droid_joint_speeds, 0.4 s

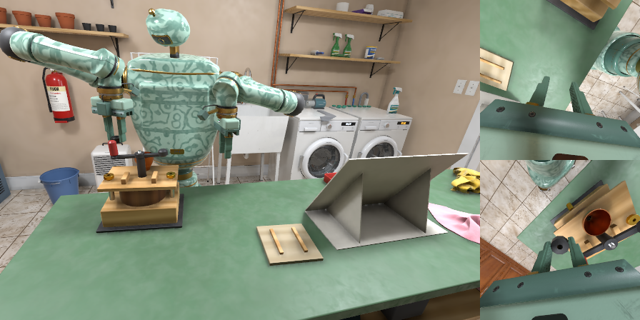R joints 127 42 -109 121 -100 96 -112, 402 -163 236, 0 -1 -100, 40 91 -1, 32. L joints 89 43 -73 117 135 -129 -138, 430 177 195, 0 0 -100, -97 -24 0, 40. Torso joints 313. Base. Camera 1195 81 493, -90 18 -39, 17 98 6

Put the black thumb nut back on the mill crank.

[0.05, -0.58, 0.11, -0.77, 0.19, 0.19, -0.68, 1.00, 0.00, 0.00, 0.00, 0.00, 0.00, 0.00, 0.00, 0.63, 0.000, 0.000, 0.000, 0.000]
